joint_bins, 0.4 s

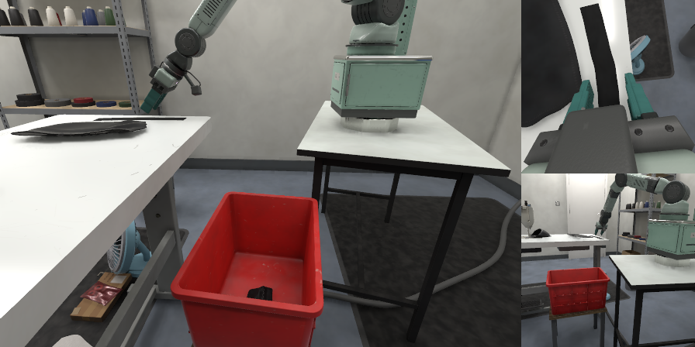R joints 62 66 -16 77 26 1 -3, 190 -720 798, 4 -64 -77, -100 -6 0, 48. Camera 1005 -338 944, -91 -5 -40, -6 100 0

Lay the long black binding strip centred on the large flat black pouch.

130 142 127 111 129 131 130 131
